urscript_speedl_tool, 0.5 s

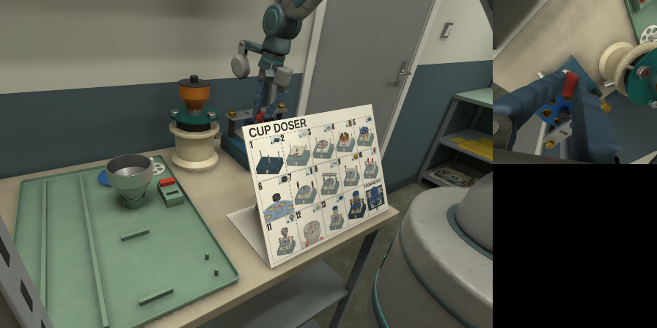R 59 287 793, -14 99 4, -91 -14 38, 17. Base. Camera 483, 4 50 86, 100 -8 0

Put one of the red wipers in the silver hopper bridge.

speedl(in_tool([-0.253, 0.035, -0.067, -0.04, 0.20, -1.05]), a=5)
rq_move(255)
set_base([0.000, 0.000, 0.000])
